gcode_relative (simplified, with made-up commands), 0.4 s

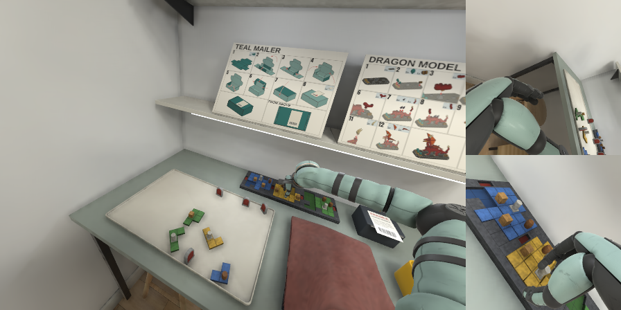R 483 -573 75, 2 -2 -100, 75 -66 3, 18, tips 13 18 105, 13 60 105, 6 37 62. L 164 295 115, 35 -92 15, -85 -24 47, 81, tips 13 10 103, 18 -89 104, 3 -90 105. Base. Head -33 18. Camera 194 -52 525, 71 -51 -49, -52 -84 12

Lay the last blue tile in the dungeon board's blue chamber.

T1 G91 G1 X-24.5 Y72.9 Z-0.8 A0.2 B0.0 C31.7 S17.0
